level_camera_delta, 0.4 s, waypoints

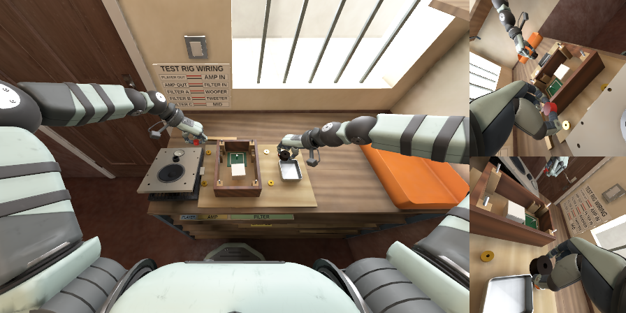R 197 503 359, -1 100 1, -75 -1 66, 21, tips 12 16 104, 12 60 105, 6 38 53, -9 36 47. L -148 473 392, -1 100 0, -100 -1 -1, 9, tips 14 -23 91, 15 -53 92, 6 -37 55, -8 -35 49. Base. Head 0 55. Camera 637, 0 82 57, 100 0 0

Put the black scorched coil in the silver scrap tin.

R549542487500518499485t501516496i502483496m500500500r500500500 L500500500500500500491t500498499i501506497m500500499r500500500
